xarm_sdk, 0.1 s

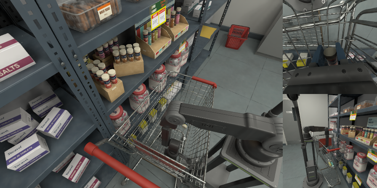R 252 129 528, -10 19 -98, -31 93 21, 32. Camera 215 395 1505, 42 -47 -78, -79 -62 -5
arm.set_servo_cartesian([251.5, 128.9, 528.4, 167.7, -1.6, -161.0])
arm.set_gripper_position(293)

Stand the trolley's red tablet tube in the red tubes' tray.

arm.set_servo_cartesian([251.7, 125.4, 533.4, 167.7, -1.6, -161.1])
arm.set_gripper_position(1)
